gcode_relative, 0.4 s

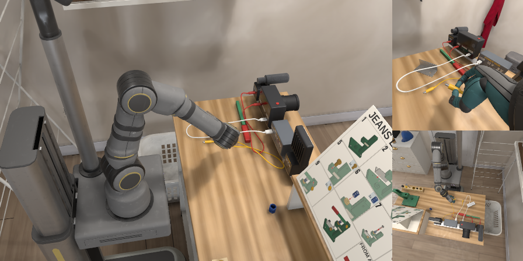R 392 173 99, -33 44 -83, 89 44 -13, 1, tips 14 29 90, 16 47 92, 5 38 52. Base. Camera 155 -694 1030, 12 70 -70, 99 -17 0

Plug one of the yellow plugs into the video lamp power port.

G91 G1 X15.2 Y-23.3 Z15.5 A-0.7 B-1.6 C-23.0 S0.0
M100 (thumb) -0.4 -1.9 1.4
M100 (index) 0.2 0.9 0.9
